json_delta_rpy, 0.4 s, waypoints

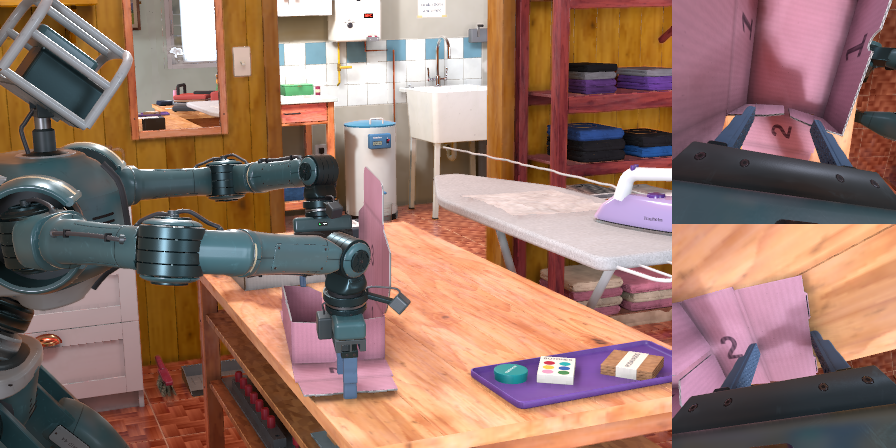R 518 -242 20, 0 13 -99, 5 -99 -13, 71. L 509 122 87, 3 -18 -98, -100 -2 -2, 77. Base. Camera 412 -1720 577, 6 98 -20, 100 -7 -3

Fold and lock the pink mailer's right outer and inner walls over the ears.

{"right": {"position": {"x": 1.1, "y": 7.6, "z": 18.8}, "rotation": {"roll": 2.2, "pitch": 0.3, "yaw": 0.0}, "grip": 0.64}, "left": {"position": {"x": -1.1, "y": 0.1, "z": -19.1}, "rotation": {"roll": 0.4, "pitch": 1.2, "yaw": -0.1}, "grip": 0.71}, "base": {"forward": 0.1, "left": 0.1, "turn_left": 0.0}}
